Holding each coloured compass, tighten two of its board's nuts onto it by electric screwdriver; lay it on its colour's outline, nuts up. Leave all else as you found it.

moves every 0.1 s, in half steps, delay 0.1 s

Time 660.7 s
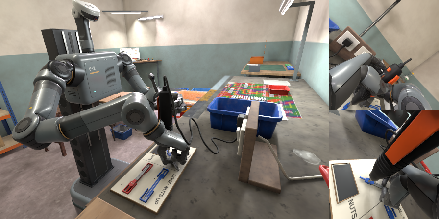C522 R502588356498600499599502511000t517534608i524553609m506545563r487539558e394559365 L498545371470499405405504530037t518480624i526426625m506426624r487463560e468580503

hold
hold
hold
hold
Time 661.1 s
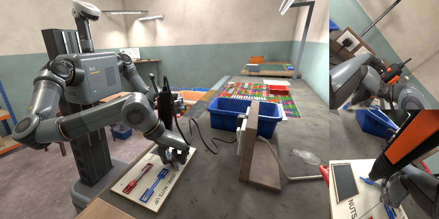C522 R502588356498600499599502511000t517534608i524553609m506545563r487539558e394559365 L498545371470499405405504530037t518480624i526425625m506426624r487463560e468580503

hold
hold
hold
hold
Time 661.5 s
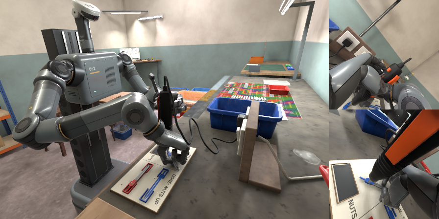C522 R502588356498600499599502511000t517534608i524553609m506545563r487539558e394559365 L498545371470499405405504530037t518480624i526425625m506426624r487463560e468580503

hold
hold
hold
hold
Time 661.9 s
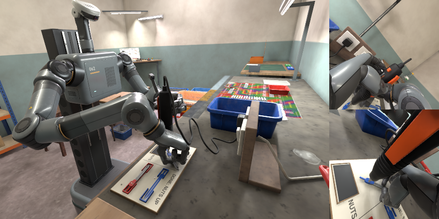C522 R502588356498600499599502511000t517534608i524553609m506545563r487539558e394559365 L498545371470499405405504530037t519480624i526426625m506427624r487463560e468580503

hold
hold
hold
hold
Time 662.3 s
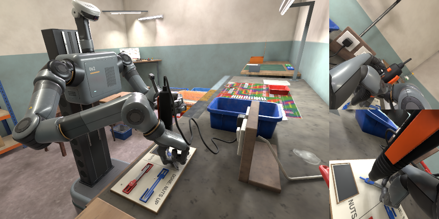C522 R502588356498600499599502511000t517534608i524553609m506545563r487539558e394559365 L498545371470499405405504530037t518480624i526425625m506426624r487463560e468580503

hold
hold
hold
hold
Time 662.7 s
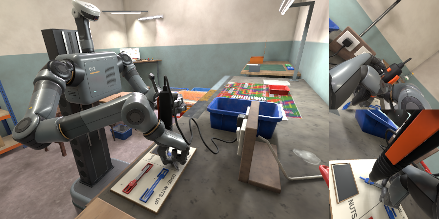C522 R502588356498600499599502511000t517534608i524553609m506545563r487539558e394559365 L498545371470499405405504530037t518480624i526425625m506426624r487463560e468580503

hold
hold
L498496500
L498494500
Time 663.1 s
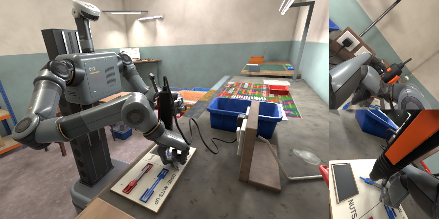C522 R502588356498600499599503511000t517534608i524553609m506545563r487539558e394559365 L498545371470499405405504530037t518480624i526426625m506426624r487463560e468580503

L500492502
L500492502
hold
hold
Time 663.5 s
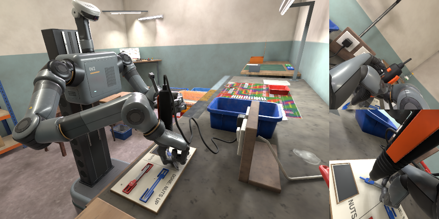C522 R502588356498600499599503511000t517534608i524553609m506545563r487539558e394559365 L498544371470499405405504530037t518480624i526426625m506426624r487463560e469580503

hold
hold
hold
hold
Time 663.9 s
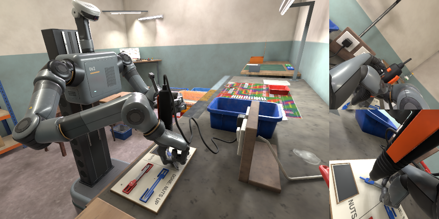C522 R502588356498600499599503511000t517534608i524553609m506545563r487539558e394559365 L498544371470499405405504530037t518480624i526426625m506426624r487463560e469580503

hold
hold
hold
hold
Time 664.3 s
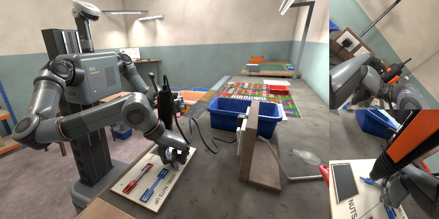C522 R502588356498600499599503511000t517534608i524553609m506545563r487539558e394559365 L498544371470499405405504530037t518480624i526426625m506426624r487463560e469580503

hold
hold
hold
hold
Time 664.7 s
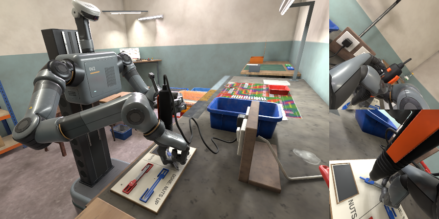C522 R502588356498600499599503511000t517534608i524553609m506545563r487539558e394559365 L498544371470499405405504530037t518480624i526426625m506426624r487463560e469580503

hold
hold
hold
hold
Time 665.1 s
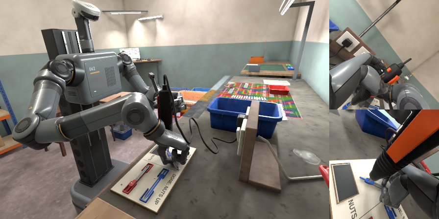C522 R502588356498600499599503511000t517534608i524553609m506545563r487539558e394559365 L498544371470499405405504530037t518480624i526426625m506426624r487463560e469580503

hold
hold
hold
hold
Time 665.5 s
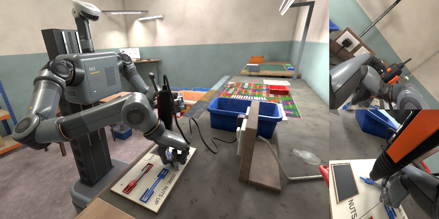C522 R502588356498600499599503511000t517534608i524553609m506545563r487539558e394559365 L498544371470499405405504530037t518480624i526426625m506426624r487463560e469580503

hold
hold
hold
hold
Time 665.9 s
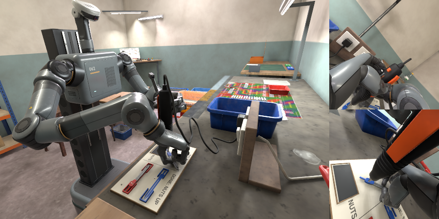C522 R502588356498600499599503511000t517534608i524553609m506545563r487539558e394559365 L498544371470499405405504530037t518480624i526426625m506426624r487463560e469580503

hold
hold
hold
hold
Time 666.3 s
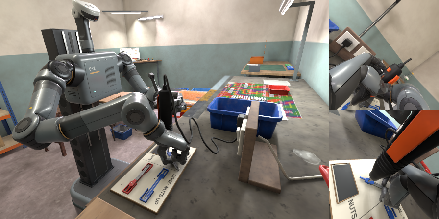C522 R502588356498600499599503511000t517534608i524553609m506545563r487539558e394559365 L498544371470499405405504530037t518480624i526426625m506426624r487463560e469580503

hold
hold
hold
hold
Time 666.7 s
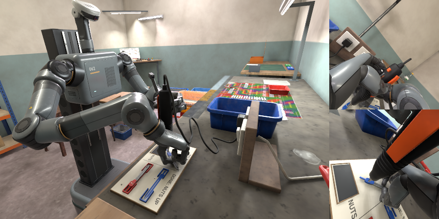C522 R502588356498600499599503511000t517534608i524553609m506545563r487539558e394559365 L498544371470499405405504530037t518480624i526426625m506426624r487463560e469580503

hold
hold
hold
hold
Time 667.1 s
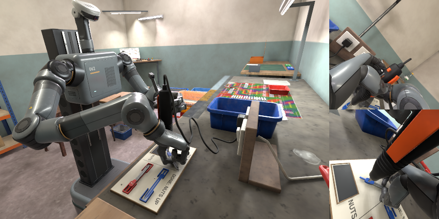C522 R502588356498600499599503511000t517534608i524553609m506545563r487539558e394559365 L498544371470499405405504530037t518480624i526426625m506426624r487463560e469580503

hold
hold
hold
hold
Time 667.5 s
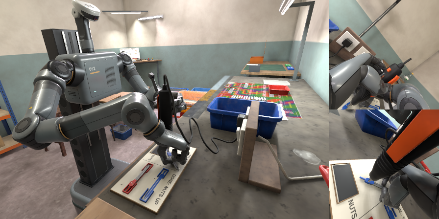C522 R502588356498600499599503511000t517534608i524553609m506545563r487539558e394559365 L498544371470499405405504530037t518480624i526426625m506426624r487463560e469580503

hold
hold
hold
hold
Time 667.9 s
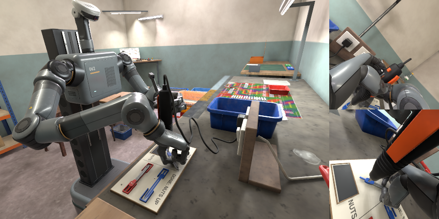C522 R502588356498600499599503511000t517534608i524553609m506545563r487539558e394559365 L498544371470499405405504530037t518480624i526426625m506426624r487463560e469580503

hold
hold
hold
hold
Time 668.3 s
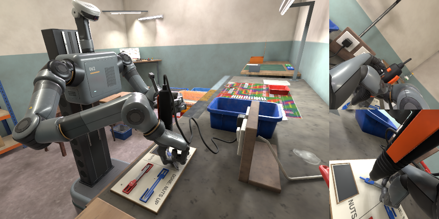C522 R502588356498600499599503511000t517534608i524553609m506545563r487539558e394559365 L498544371470499405405504530037t518480624i526426625m506426624r487463560e469580503

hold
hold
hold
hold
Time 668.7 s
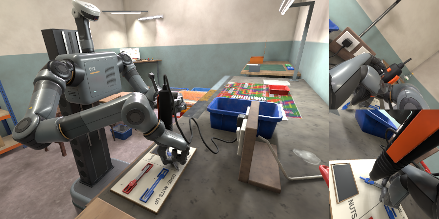C522 R502588356498600499599503511000t517534608i524553609m506545563r487539558e394559365 L498544371470499405405504530037t518480624i526426625m506426624r487463560e469580503

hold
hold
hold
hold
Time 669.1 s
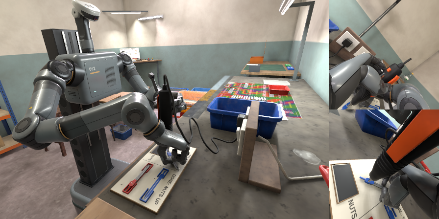C522 R502588356498600499599503511000t517534608i524553609m506545563r487539558e394559365 L498544371470499405405504530037t518480624i526426625m506426624r487463560e469580503

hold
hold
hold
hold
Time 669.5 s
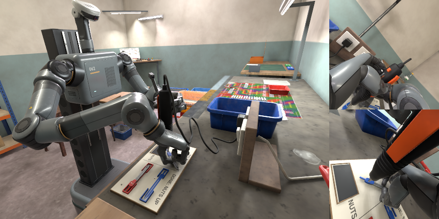C522 R502588356498600499599503511000t517534608i524553609m506545563r487539558e394559365 L498544371470499405405504530037t518480624i526426625m506426624r487463560e469580503

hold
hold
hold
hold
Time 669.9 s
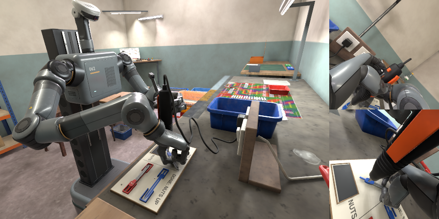C522 R502588356498600499599503511000t517534608i524553609m506545563r487539558e394559365 L498544371470499405405504530037t518480624i526426625m506426624r487463560e469580503

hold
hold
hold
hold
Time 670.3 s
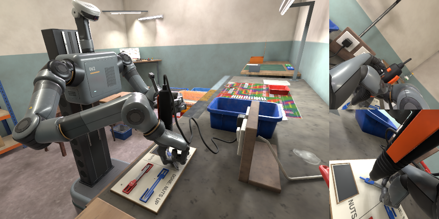C522 R502588356498600499599503511000t517534608i524553609m506545563r487539558e394559365 L498544371470499405405504530037t518480624i526426625m506426624r487463560e469580503

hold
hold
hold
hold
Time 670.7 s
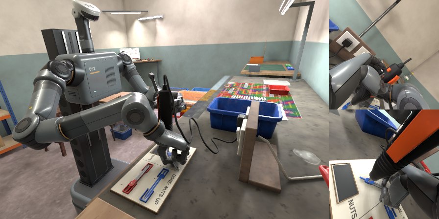C522 R502588356498600499599503511000t517534608i524553609m506545563r487539558e394559365 L498544371470499405405504530037t518480624i526426625m506426624r487463560e469580503

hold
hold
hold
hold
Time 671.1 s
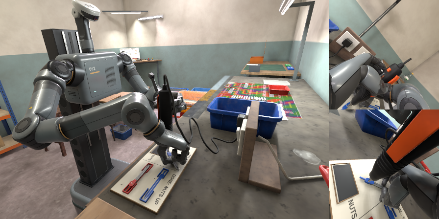C522 R502588356498600499599503511000t517534608i524553609m506545563r487539558e394559365 L498544371470499405405504530037t518480624i526426625m506426624r487463560e469580503

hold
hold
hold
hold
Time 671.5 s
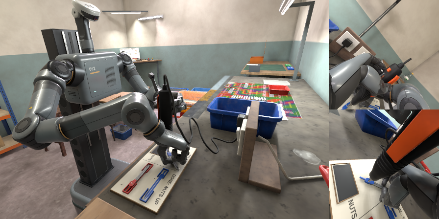C522 R502588356498600499599503511000t517534608i524553609m506545563r487539558e394559365 L498544371470499405405504530037t518480624i526426625m506426624r487463560e469580503

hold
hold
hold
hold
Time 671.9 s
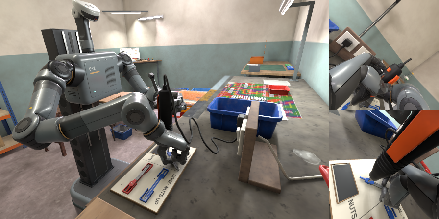C522 R502588356498600499599503511000t517534608i524553609m506545563r487539558e394559365 L498544371470499405405504530037t518480624i526426625m506426624r487463560e469580503

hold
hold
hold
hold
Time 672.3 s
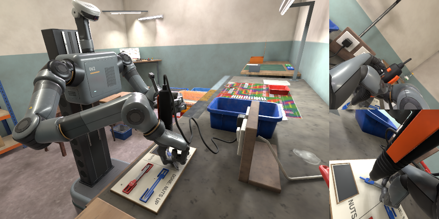C522 R502588356498600499599503511000t517534608i524553609m506545563r487539558e394559365 L498544371470499405405504530037t518480624i526426625m506426624r487463560e469580503

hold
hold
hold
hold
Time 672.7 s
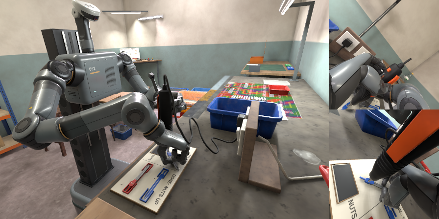C522 R502588356498600499599503511000t517534608i524553609m506545563r487539558e394559365 L498544371470499405405504530037t518480624i526426625m506426624r487463560e469580503

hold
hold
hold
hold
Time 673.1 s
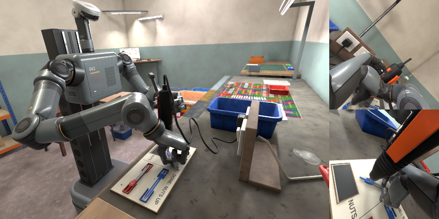C522 R502588356498600499599503511000t517534608i524553609m506545563r487539558e394559365 L498544371470499405405504530037t518480624i526426625m506426624r487463560e469580503

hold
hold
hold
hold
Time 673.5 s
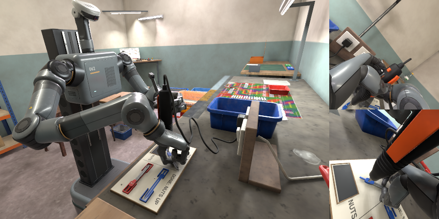C522 R502588356498600499599503511000t517534608i524553609m506545563r487539558e394559365 L498544371470499405405504530037t518480624i526426625m506426624r487463560e469580503

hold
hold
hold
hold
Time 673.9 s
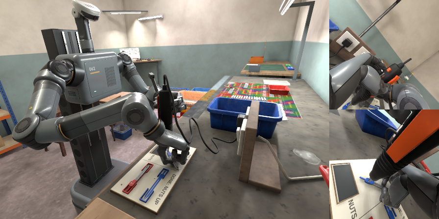C522 R502588356498600499599503511000t517534608i524553609m506545563r487539558e394559365 L498544371470499405405504530037t518480624i526426625m506426624r487463560e469580503

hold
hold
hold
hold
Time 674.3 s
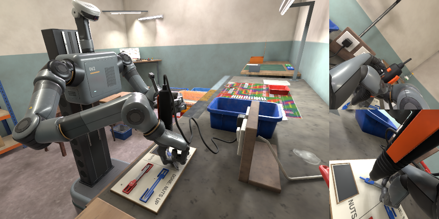C522 R502588356498600499599503511000t517534608i524553609m506545563r487539558e394559365 L498544371470499405405504530037t518480624i526426625m506426624r487463560e469580503

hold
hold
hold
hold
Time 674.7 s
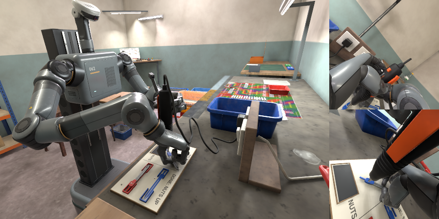C522 R502588356498600499599503511000t517534608i524553609m506545563r487539558e394559365 L498544371470499405405504530037t518480624i526426625m506426624r487463560e469580503

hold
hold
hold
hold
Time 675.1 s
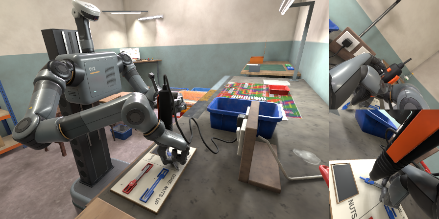C522 R502588356498600499599503511000t517534608i524553609m506545563r487539558e394559365 L498544371470499405405504530037t518480624i526426625m506426624r487463560e469580503

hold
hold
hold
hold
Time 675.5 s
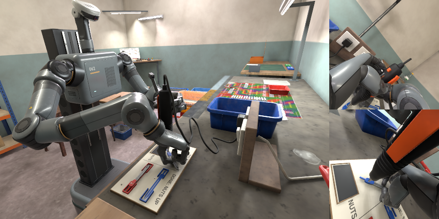C522 R502588356498600499599503511000t517534608i524553609m506545563r487539558e394559365 L498544371470499405405504530037t518480624i526426625m506426624r487463560e469580503

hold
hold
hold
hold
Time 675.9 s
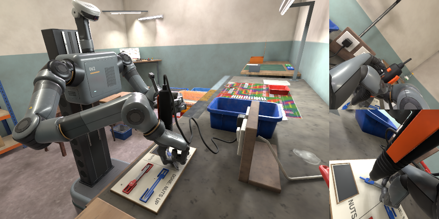C522 R502588356498600499599503511000t517534608i524553609m506545563r487539558e394559365 L498544371470499405405504530037t518480624i526426625m506426624r487463560e469580503

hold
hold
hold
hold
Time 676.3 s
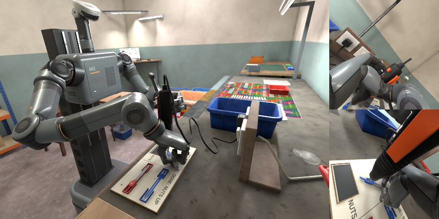C522 R502588356498600499599503511000t517534608i524553609m506545563r487539558e394559365 L498544371470499405405504530037t518480624i526426625m506426624r487463560e469580503

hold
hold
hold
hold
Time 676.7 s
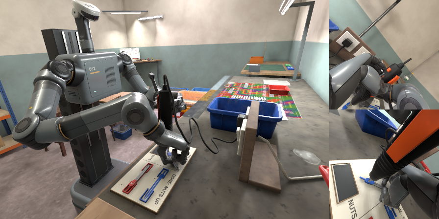C522 R502588356498600499599503511000t517534608i524553609m506545563r487539558e394559365 L498544371470499405405504530037t518480624i526426625m506426624r487463560e469580503

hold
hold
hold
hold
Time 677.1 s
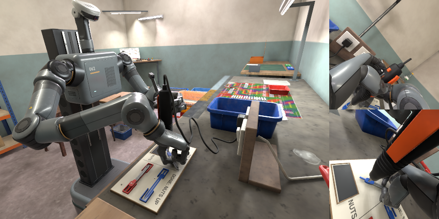C522 R502588356498600499599503511000t517534608i524553609m506545563r487539558e394559365 L498544371470499405405504530037t518480624i526426625m506426624r487463560e469580503

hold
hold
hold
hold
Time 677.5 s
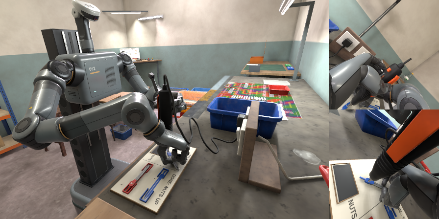C522 R502588356498600499599503511000t517534608i524553609m506545563r487539558e394559365 L498544371470499405405504530037t518480624i526426625m506426624r487463560e469580503

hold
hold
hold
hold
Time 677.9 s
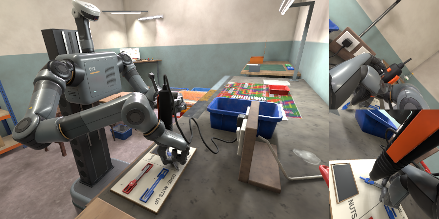C522 R502588356498600499599503511000t517534608i524553609m506545563r487539558e394559365 L498544371470499405405504530037t518480624i526426625m506426624r487463560e469580503

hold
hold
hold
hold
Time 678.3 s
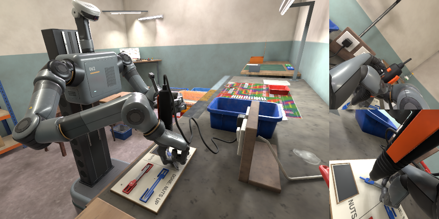C522 R502588356498600499599503511000t517534608i524553609m506545563r487539558e394559365 L498544371470499405405504530037t518480624i526426625m506426624r487463560e469580503

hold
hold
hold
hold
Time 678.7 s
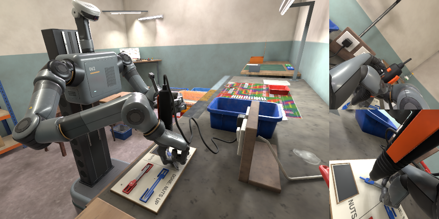C522 R502588356498600499599503511000t517534608i524553609m506545563r487539558e394559365 L498544371470499405405504530037t518480624i526426625m506426624r487463560e469580503

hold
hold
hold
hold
